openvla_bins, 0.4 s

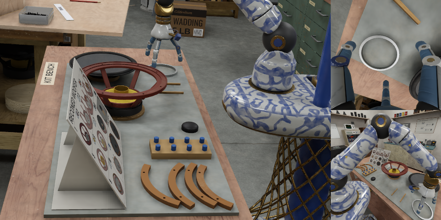R -19 -207 2096, -7 90 43, -98 3 -21, 142, tips 0 -81 147, 70 40 147, -70 41 147. Base. Camera 796, 7 -90 -43

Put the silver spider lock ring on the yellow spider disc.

132 139 151 128 132 130 255 128 128 128 128 128 128 128 128 128 128 128 128
